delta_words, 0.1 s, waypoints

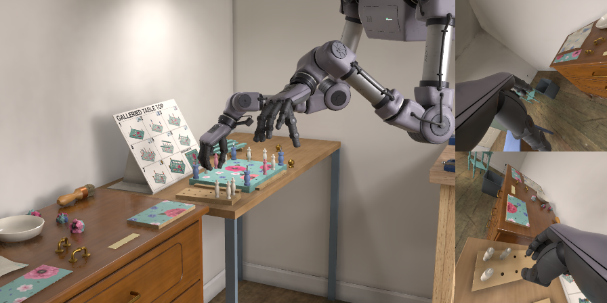R -49 494 1896, -1 100 0, -84 -1 -54, 24, tips 15 27 124, 22 66 125, 5 66 125, -11 40 66, -27 38 59. L 115 288 1339, -4 93 -36, 77 26 58, 96, tips 15 12 123, 26 -105 124, 5 -106 125, -16 -106 122, -40 -102 103. Base. Camera 604, 0 23 97, 100 1 0

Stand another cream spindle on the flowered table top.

R right 8 down 12 near 50 tipright 1 open 1t500499500i500500500m500500500r500500500l500500500 L right 0 tipaway 0 B500500500
